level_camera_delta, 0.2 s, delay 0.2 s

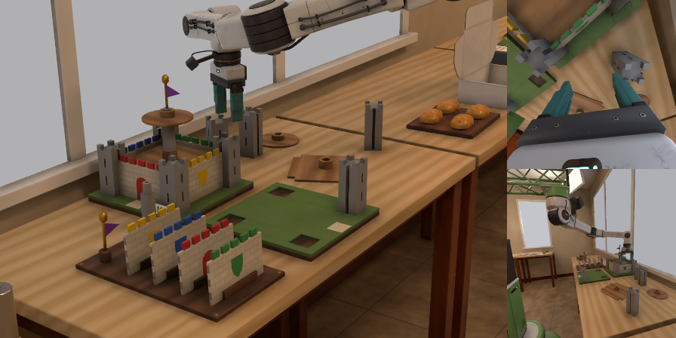R -74 606 1996, 0 100 -1, -48 1 88, 74. Base. Camera 771, -1 35 93, 100 2 0

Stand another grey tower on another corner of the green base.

R465501568500515500500 B500500500
